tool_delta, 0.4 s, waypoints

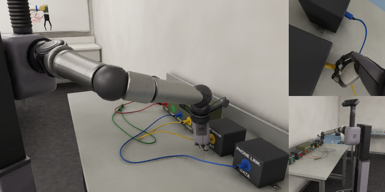R 206 436 729, 14 73 67, -4 68 -73, 0, tips 11 34 88, 16 46 92, 6 38 53, -8 35 47. Base. Camera 1292, 0 33 94, 100 1 0

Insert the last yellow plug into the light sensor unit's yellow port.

R503496503498502506501t504507497i501489493m500500501r500500500 B500500500
